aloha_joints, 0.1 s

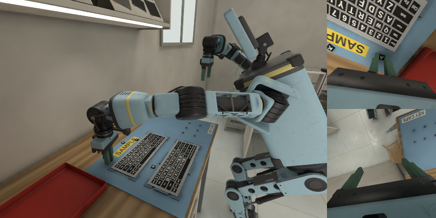R joints 154 26 -87 104 -59 99 -100, 425 -80 251, 0 0 -100, 0 100 0, 110. L joints -39 129 43 41 123 -77 1, 584 612 22, 0 0 -100, -32 95 0, 15. Torso joints 303. Base. Camera 145 928 462, 47 -79 -40, -86 -51 1
[-0.683, 2.256, 0.744, 0.723, 2.153, -1.350, 0.019, 0.14, 2.696, 0.461, -1.527, 1.808, -1.032, 1.721, -1.742, 1.00, 0.303, 0.000, 0.000, 0.000]

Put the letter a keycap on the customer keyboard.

[-0.639, 2.239, 0.734, 0.763, 2.135, -1.364, 0.033, 0.12, 2.696, 0.461, -1.527, 1.808, -1.031, 1.721, -1.741, 1.00, 0.303, 0.000, 0.000, 0.000]
